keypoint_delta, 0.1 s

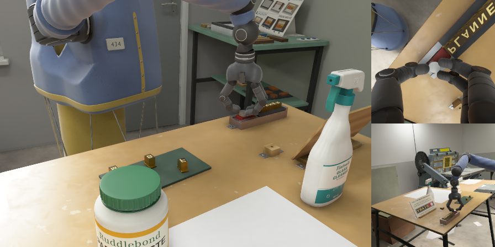R 200 410 1012, 7 100 5, 95 -5 -30, 16, tips 0 -19 157, 15 20 161, -15 20 161. Base. Camera 456, 1 41 91, 100 -2 0

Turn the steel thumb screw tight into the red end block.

R499500499515500498486501505t500515491i500482488m500484491 B500500500
